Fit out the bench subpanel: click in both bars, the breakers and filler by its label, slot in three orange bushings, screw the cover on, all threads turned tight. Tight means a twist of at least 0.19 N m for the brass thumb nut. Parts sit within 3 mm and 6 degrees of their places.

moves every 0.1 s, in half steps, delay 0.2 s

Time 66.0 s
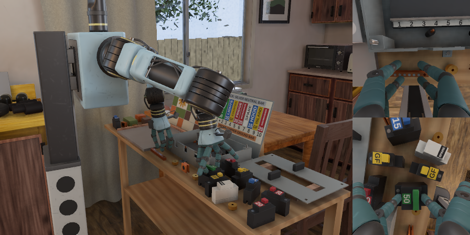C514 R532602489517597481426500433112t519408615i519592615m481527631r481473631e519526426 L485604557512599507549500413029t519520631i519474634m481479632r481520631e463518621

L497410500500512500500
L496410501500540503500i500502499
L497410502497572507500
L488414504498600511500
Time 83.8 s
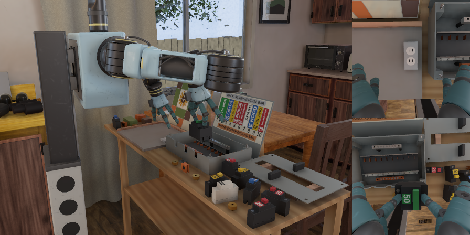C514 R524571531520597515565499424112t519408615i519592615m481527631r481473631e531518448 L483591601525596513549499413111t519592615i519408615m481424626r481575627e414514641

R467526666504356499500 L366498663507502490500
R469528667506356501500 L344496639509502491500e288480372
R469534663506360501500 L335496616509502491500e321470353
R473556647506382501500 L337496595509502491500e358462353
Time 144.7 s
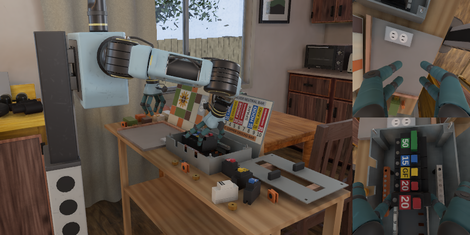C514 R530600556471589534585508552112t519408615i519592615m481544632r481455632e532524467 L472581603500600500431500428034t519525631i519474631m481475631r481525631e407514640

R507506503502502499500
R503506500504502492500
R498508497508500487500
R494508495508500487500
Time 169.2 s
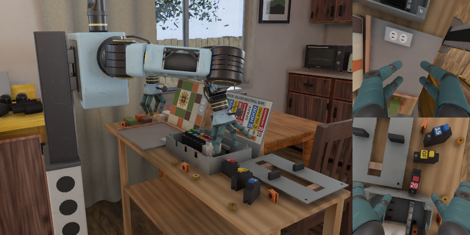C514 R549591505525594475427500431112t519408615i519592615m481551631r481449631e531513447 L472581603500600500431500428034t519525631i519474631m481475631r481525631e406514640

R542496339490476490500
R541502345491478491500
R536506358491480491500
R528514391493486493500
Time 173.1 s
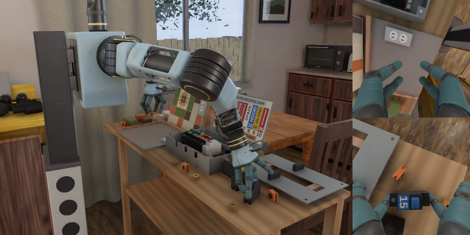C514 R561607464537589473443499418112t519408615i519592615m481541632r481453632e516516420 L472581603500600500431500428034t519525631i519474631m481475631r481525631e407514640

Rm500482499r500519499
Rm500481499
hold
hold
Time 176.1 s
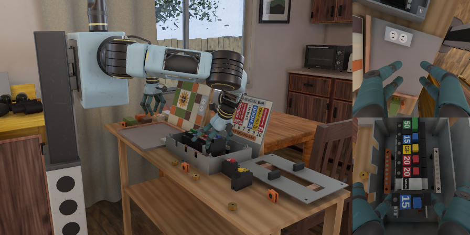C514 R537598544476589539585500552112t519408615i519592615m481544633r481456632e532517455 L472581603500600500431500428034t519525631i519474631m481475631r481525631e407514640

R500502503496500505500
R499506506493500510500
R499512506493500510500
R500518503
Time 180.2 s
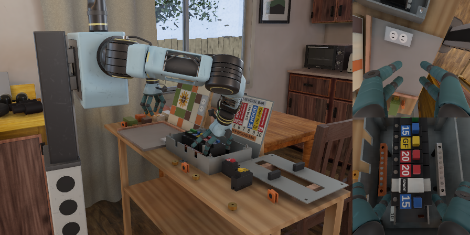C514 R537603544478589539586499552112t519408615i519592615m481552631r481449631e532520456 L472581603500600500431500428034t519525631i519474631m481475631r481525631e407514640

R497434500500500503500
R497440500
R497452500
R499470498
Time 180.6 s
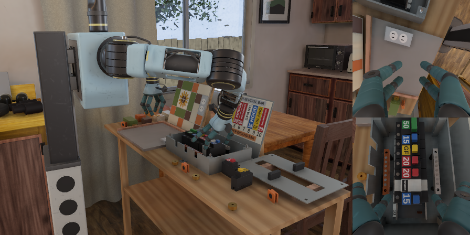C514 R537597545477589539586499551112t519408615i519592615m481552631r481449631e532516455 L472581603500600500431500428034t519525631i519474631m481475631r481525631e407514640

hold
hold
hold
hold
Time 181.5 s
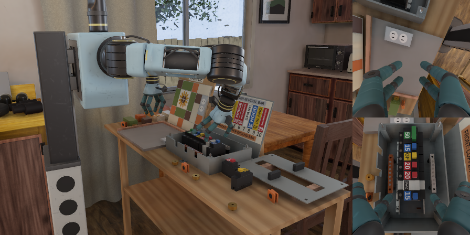C514 R537590545476589539586500552112t519408615i519592615m481542631r481458632e532513454 L472581603500600500431500428034t519525631i519474631m481475631r481525631e407514640

Rm500497500
hold
hold
hold
R499512498
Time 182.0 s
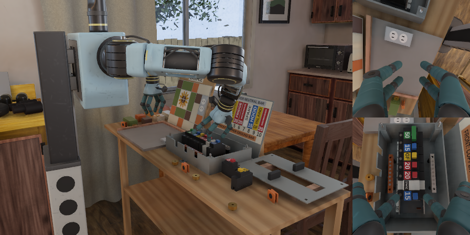C514 R537590545476589539586500552112t519408615i519592615m481533631r481467631e532513454 L472581603500600500431500428034t519525631i519474631m481475631r481525631e407514640

R499526498
R497532500
R497530500
R499524498
R499522498
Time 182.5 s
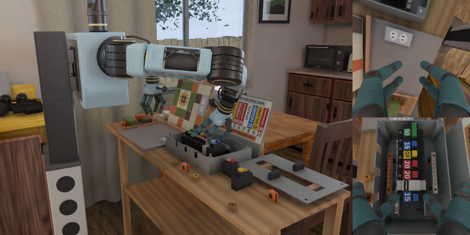C514 R537594545476589539586500552112t519408615i519592615m481533631r481467631e532516455 L472581603500600500431500428034t519525631i519474631m481475631r481525631e407514640

R499522498
R499522498
R499526498
R499530498r500501500
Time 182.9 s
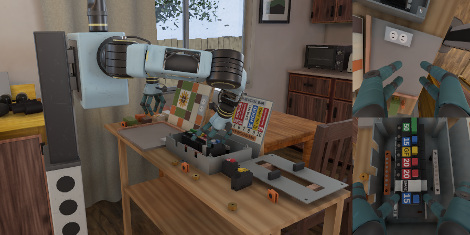C514 R537597545477589539586500552112t519408615i519592615m481533631r481467631e532517455 L472581603500600500431500428034t519525631i519474631m481475631r481525631e407514640

Rr500502501
hold
R498518497m500501502r500504502
R498506497m500500503r500506503
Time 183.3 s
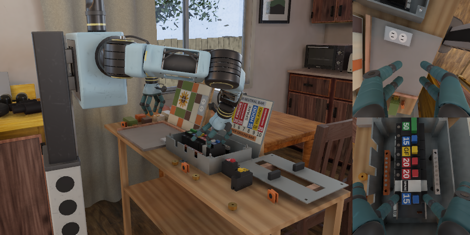C514 R537597545477589539586500551112t519408615i519592615m481532630r481466630e532517456 L472581603500600500431500428034t519525631i519474631m481475631r481525631e407514641

R498496497
R499490498
R499490498m500499499r500500499
R499490498m500501497r500496497
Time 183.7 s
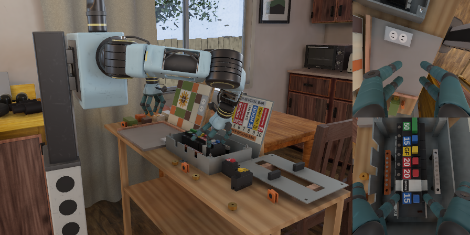C514 R537597545477589538586500552112t519408615i519592615m481533633r481469633e532517455 L472581603500600500431500428034t519525631i519474631m481475631r481525631e407514641

Rm500501497r500497497
Rm500501499r500499499
hold
Rm500500501
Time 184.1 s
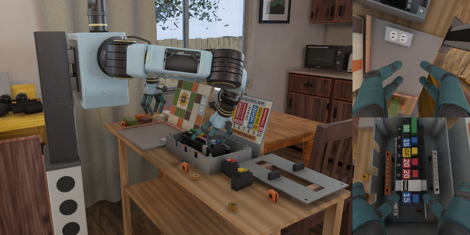C514 R537595545477589539586500552112t519408615i519592615m481533630r481467630e532516455 L472581603500600500431500428034t519525631i519474631m481475631r481525631e407514640

Rm500510501r500490501
Rm500515500r500484500
Rm500515500r500484500
Rm500512500r500488500
hold
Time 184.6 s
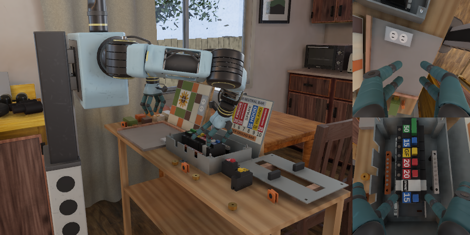C514 R537595545476589539586500552112t519408615i519592615m481542631r481458631e532516455 L472581603500600500431500428034t519525631i519474631m481475631r481525631e407514640

hold
hold
hold
hold
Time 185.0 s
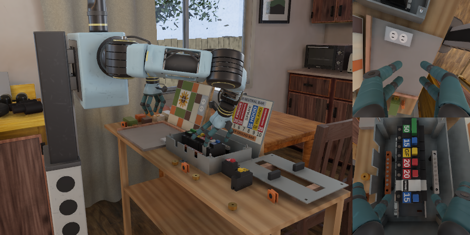C514 R537595545476589539586500552112t519408615i519592615m481551631r481449631e532516455 L472581603500600500431500428034t519525631i519474631m481475631r481525631e407514640

hold
R501486487500512500500
R505474472500530500500
R512470447500564500500e488456432
R516474430500594500500e480454414
R518482416500616500500e472458409
R517488414501626502500
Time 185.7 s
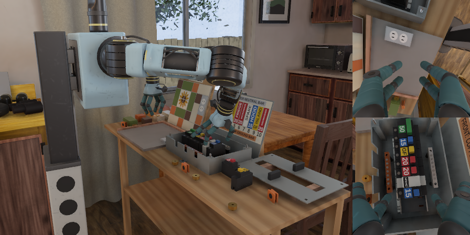C514 R538592540485589542594500533112t519408615i519592615m481551631r481449631e531511446 L472581603500600500431500428034t519525631i519474631m481475631r481525631e406514640

R517492414503632500500
R519494417503634500500
R522496418502634499500
R525496418502634499500
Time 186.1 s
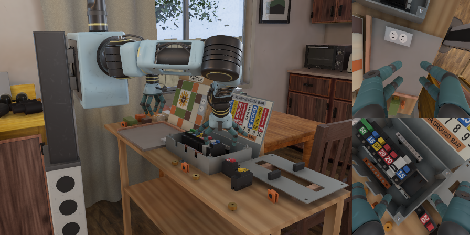C514 R542591528511590543597500475112t519408615i519592615m481551631r481449631e527508435 L472581603500600500431500428034t519525631i519474631m481475631r481525631e407514640

R527496417500634497500e497518495
R527496414500636497500e504512509
R527498414499636498500e510510517
R527498414499634498500e513508525
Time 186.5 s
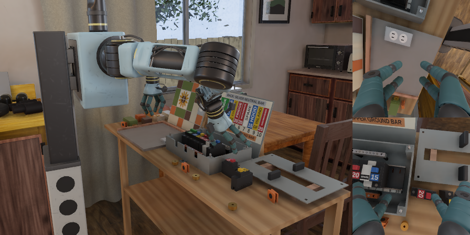C514 R546590512539589522547501412112t519408615i519592615m481551631r481449631e523512430 L472581603500600500431500428034t519525631i519474631m481475631r481525631e407514640

R527500414497634500500
R528500416497634500500
R527506414497630500500
R527510417497622500500
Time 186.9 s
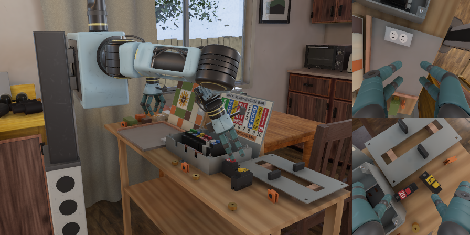C514 R551590500544589495485501401112t519408615i519592615m481551631r481449631e525513432 L472581603500600500431500428034t519525631i519474631m481475631r481525631e407514641

R520516432497590500500
R514520451498556501500
R506516471498528501500
hold
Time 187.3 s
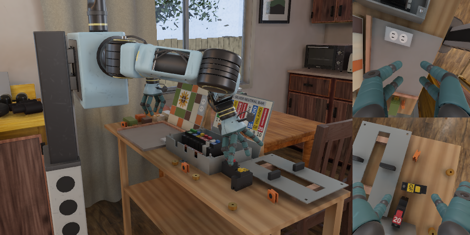C514 R555592486530589467425501434112t519408615i519592615m481551631r481449631e525516433 L472581603500600500431500428034t519525631i519474631m481475631r481525631e407514640

hold
hold
hold
R499512498497502500500
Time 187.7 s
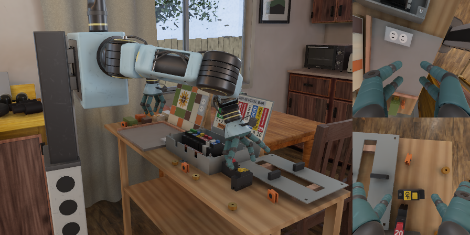C514 R556593483527589464419500441112t519408615i519592615m481551631r481449631e525517433 L472581603500600500431500428034t519525631i519474631m481475631r481525631e407514640

R498526497497504500500
R498546497
R498558497
R499558498
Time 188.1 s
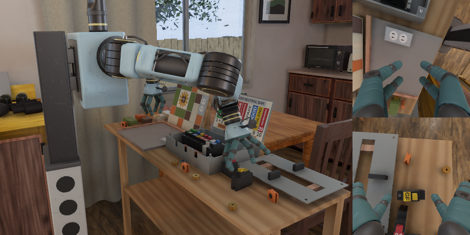C514 R556596483526589463419500442112t519408615i519592615m481551631r481449631e525517434 L472581603500600500431500428034t519525631i519474631m481475631r481525631e407514640

R497550500
R497532500
hold
hold
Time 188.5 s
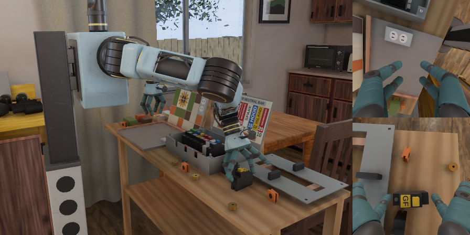C514 R556605483526589462418499442112t519408615i519592615m481551631r481449631e526522437 L472581603500600500431500428034t519525631i519474631m481475631r481525631e407514640

hold
hold
Rm500492500r500508500
Rm500480501r500520501
Rm500483502r500517502
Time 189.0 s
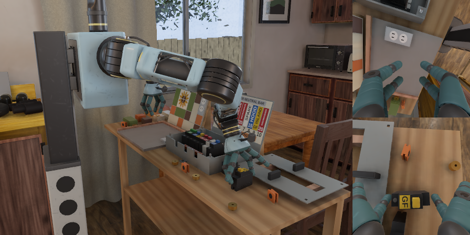C514 R556606483526589462418500442112t519408615i519592615m481551631r481449631e526522437 L472581603500600500431500428034t519525631i519474631m481475631r481525631e407514640

Rm500481499r500501499
Rm500481499r500517499
Rr500519499
Rm500487500r500524500
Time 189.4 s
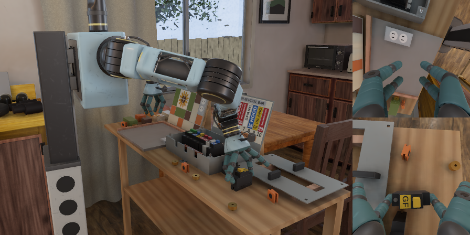C514 R556606483526589462418500442112t519408615i519592615m481541632r481452632e526522437 L472581603500600500431500428034t519525631i519474631m481475631r481525631e407514640

hold
Rm500485499r500521499
Rm500483499r500519499
Rm500482499
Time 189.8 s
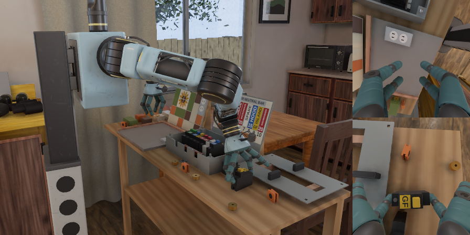C514 R556606483526589462418500442112t519408615i519592615m481543633r481455632e526522437 L472581603500600500431500428034t519525631i519474631m481475631r481525631e407514641

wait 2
R499480498e501486494
R499454498e500476490
R499414498e496460478
R497382502500492500500
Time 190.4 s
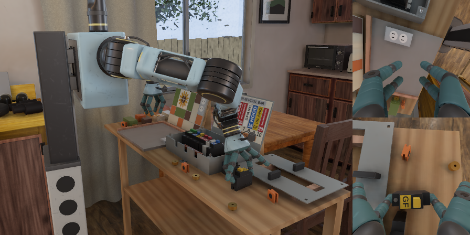C514 R556605483526589462418500442112t519408615i519592615m481544633r481455632e526521437 L472581603500600500431500428034t519525631i519474631m481475631r481525631e407514641

R491378519500464500500
R485394538500428500500
R479430557500398500500
R476462566500380500500
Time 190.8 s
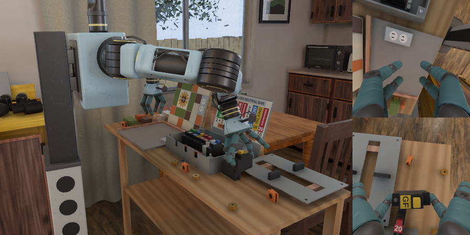C514 R555586485532589468429500430112t519408615i519592615m481544633r481455632e524513431 L472581603500600500431500428034t519525631i519474631m481475631r481525631e407514640

R475484572500372500500
R475496575500366500500e480492468
R476500576502364499500e479490471
R476502576502364499500
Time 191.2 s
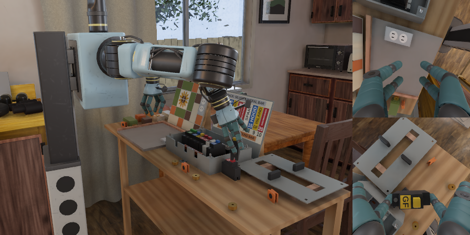C514 R552582497545589494489499401112t519408615i519592615m481544633r481455632e522512427 L472581603500600500431500428034t519525631i519474631m481475631r481525631e407514640

R476502576502364499500
R479502577503364500500
R480502578503364500500
R481502577503366500500e517486524 Le503500500
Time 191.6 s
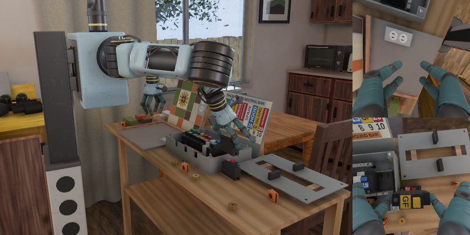C514 R549582508539589522552499414112t519408615i519592615m481544633r481455632e519510424 L472581603500600500431500428034t519525631i519474631m481475631r481525631e407514640

R483500579503366500500
R484500580504366499500
R484502585504366499500
R483508586506370501500
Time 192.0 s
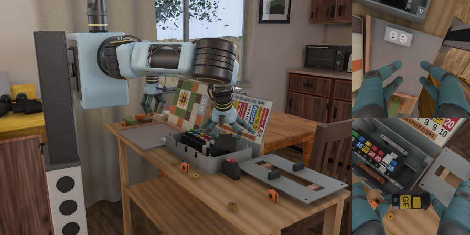C514 R545583521512590542596500472112t519408615i519592615m481544633r481455632e521509426 L472581603500600500431500428034t519525631i519474631m481475631r481525631e407514641

R481534580504390502500
R482560567504418502500
R485568545503452500500
R492558523502476499500
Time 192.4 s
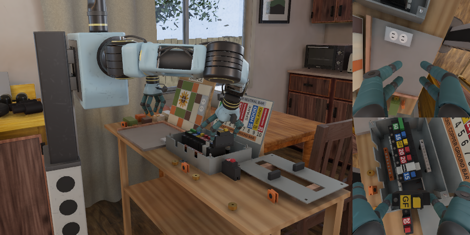C514 R542588535480589540590501543112t519408615i519592615m481544633r481455632e530513444 L472581603500600500431500428034t519525631i519474631m481475631r481525631e407514641

R495538506
hold
R498506497502500499500
R499500498
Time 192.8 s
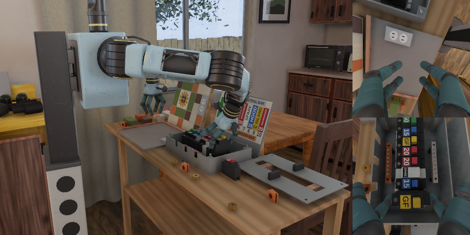C514 R541596538476589538585501552112t519408615i519592615m481544633r481455632e531517450 L472581603500600500431500428034t519525631i519474631m481475631r481525631e407514640

hold
hold
R498502504495502506500
R497506510491504511500
R497514510
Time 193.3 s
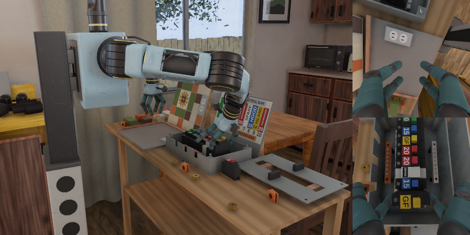C514 R541596538476589539586500552112t519408615i519592615m481544633r481455632e531518450 L472581603500600500431500428034t519525631i519474631m481475631r481525631e407514640

R497518507495504506500
R498520501
R499516498
R503510500
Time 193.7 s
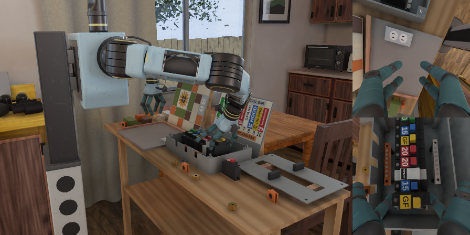C514 R541598540472589536586506550112t519408615i519592615m481544633r481455632e532519453 L472581603500600500431500428034t519525631i519474631m481475631r481525631e407514640

R507506503500500497500
R503506500504500492500
R496508498510500486500e499496488
R494508495510500486500e498492484
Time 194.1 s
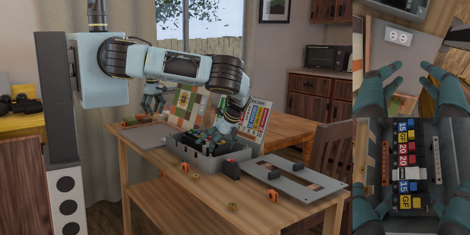C514 R541601540473589536587507550112t519408615i519592615m481543633r481455632e532520454 L472581603500600500431500428034t519525631i519474631m481475631r481525631e407514640

R494506495
R495502496
R495502496
hold
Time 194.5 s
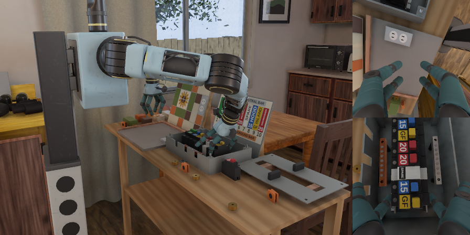C514 R541602540478589540587499550112t519408615i519592615m481542633r481454632e531519452 L472581603500600500431500428034t519525631i519474631m481475631r481525631e407514641

hold
hold
Rm500508500r500493500
Rm500512499r500489499
Rm500513499r500487499
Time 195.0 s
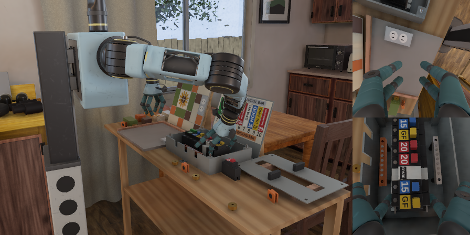C514 R540602540479589540587498550112t519408615i519592615m481544633r481454632e531519452 L472581603500600500431500428034t519525631i519474631m481475631r481525631e407514641

Rr500492499
Rm500502499r500500499
Rm500497499r500504500
hold
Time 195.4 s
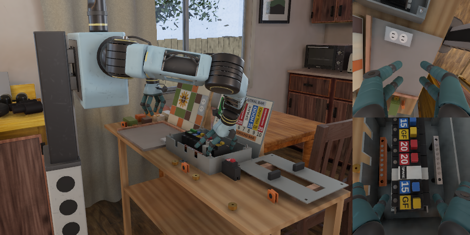C514 R540602540479589540587499550112t519408615i519592615m481555632r481444631e531519452 L472581603500600500431500428034t519525631i519474631m481475631r481525631e407514641

Rr500503500
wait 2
R499484498
R499468498498498501500
R498450497
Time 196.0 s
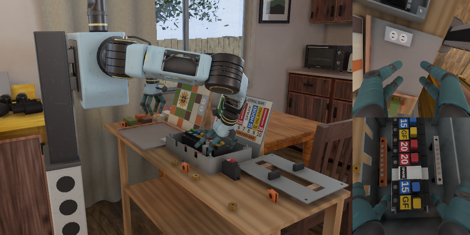C514 R540602539479589540587499550112t519408615i519592615m481551631r481448631e531519452 L472581603500600500431500428034t519525631i519474631m481475631r481525631e407514641

R498442497500496503500
R498446497500496503500
R498458497
R499472498
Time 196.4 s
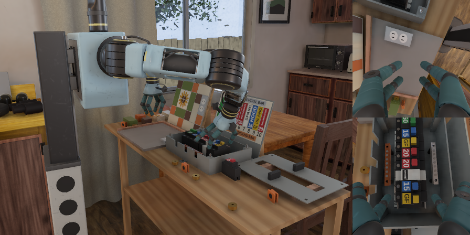C514 R540594539477589539586500551112t519408615i519592615m481551631r481448631e531516450 L472581603500600500431500428034t519525631i519474631m481475631r481525631e407514640

hold
hold
hold
hold
